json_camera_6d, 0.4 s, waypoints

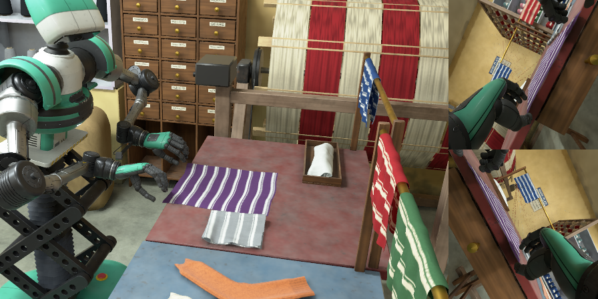R -200 131 1467, 62 78 -5, 78 -62 3, 30, tips 15 24 124, 21 69 125, 4 69 125, -13 70 122, -27 71 110. L -156 37 1690, 70 62 36, -64 31 70, 30, tips 15 -24 124, 21 -69 125, 4 -70 125, -13 -70 122, -27 -72 109. Base. Camera 1513, 3 -92 -39
{"right": {"position": [-0.200, 0.131, 1.467], "rotation": [0.008, 0.053, 0.999, 0.781, -0.624, 0.027], "gripper": 0.030, "thumb": [0.015, 0.024, 0.124], "index": [0.021, 0.069, 0.125], "middle": [0.004, 0.069, 0.125], "ring": [-0.013, 0.070, 0.122], "little": [-0.027, 0.071, 0.110]}, "left": {"position": [-0.156, 0.037, 1.690], "rotation": [-0.320, 0.721, -0.615, -0.640, 0.314, 0.701], "gripper": 0.030, "thumb": [0.015, -0.024, 0.124], "index": [0.021, -0.069, 0.125], "middle": [0.004, -0.070, 0.125], "ring": [-0.013, -0.070, 0.122], "little": [-0.027, -0.072, 0.109]}, "base": [0.000, 0.000, 0.000]}

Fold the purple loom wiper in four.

{"right": {"position": [-0.192, 0.137, 1.467], "rotation": [0.180, -0.366, 0.913, 0.741, -0.559, -0.371], "gripper": 0.030, "thumb": [0.015, 0.024, 0.124], "index": [0.021, 0.070, 0.125], "middle": [0.004, 0.070, 0.125], "ring": [-0.013, 0.070, 0.122], "little": [-0.027, 0.071, 0.110]}, "left": {"position": [-0.148, 0.044, 1.692], "rotation": [-0.177, 0.390, -0.903, -0.748, 0.543, 0.382], "gripper": 0.030, "thumb": [0.015, -0.024, 0.124], "index": [0.021, -0.069, 0.125], "middle": [0.004, -0.069, 0.125], "ring": [-0.013, -0.070, 0.122], "little": [-0.027, -0.072, 0.109]}, "base": [0.000, 0.000, 0.000]}
